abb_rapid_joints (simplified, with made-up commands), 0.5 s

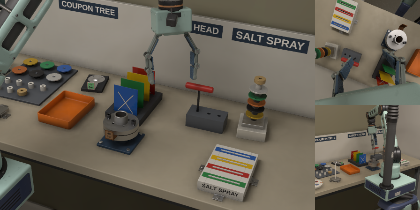R joints 29 36 8 74 -16 76 -55, 517 -273 171, -15 -13 -98, -60 80 -1, 105. Torso joints 347. Base. Camera -573 -648 775, 80 30 -52, 37 -93 3
MoveAbsJ [29.4,36.0,8.5,74.2,-15.7,75.9,-54.6], v10, fine, tool0;
g_MoveTo 105.1;
Set_torso [346.6];
Set_base [0.0,0.0,0.0];

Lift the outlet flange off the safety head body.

MoveAbsJ [19.3,14.8,12.7,116.3,-40.7,54.3,-67.4], v400, fine, tool0;
Set_base [-0.2,0.1,0.0];
